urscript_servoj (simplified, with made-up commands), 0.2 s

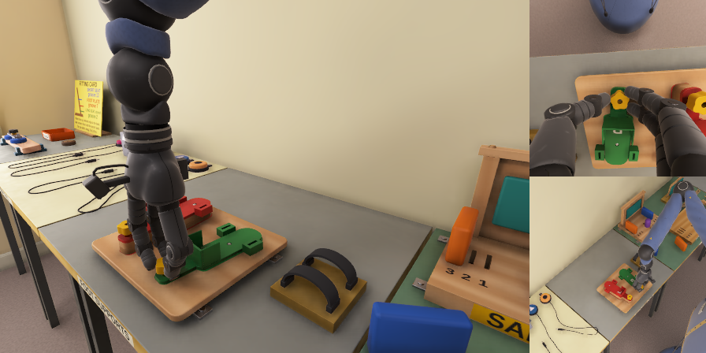R joints 104 51 -120 136 -71 -8 108, 508 -262 839, -1 0 -100, 44 90 0, 25, tips 0 -24 176, 15 20 178, -15 27 178. Torso joints 668. Camera 204 -547 1112, 88 34 -34, 36 -93 0
servoj([1.8131, 0.8950, -2.0962, 2.3808, -1.2332, -0.1312, 1.8797])
rq_move(214)
set_thumb([0.000, -0.024, 0.176])
set_index([0.015, 0.020, 0.178])
set_middle([-0.015, 0.027, 0.178])
set_torso([0.668])

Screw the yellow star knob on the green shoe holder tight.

servoj([1.8376, 0.9033, -2.0828, 2.3903, -1.2502, -0.1018, 1.8896])
rq_move(195)
set_thumb([0.000, -0.032, 0.176])
set_index([0.015, 0.030, 0.178])
set_middle([-0.015, 0.034, 0.178])
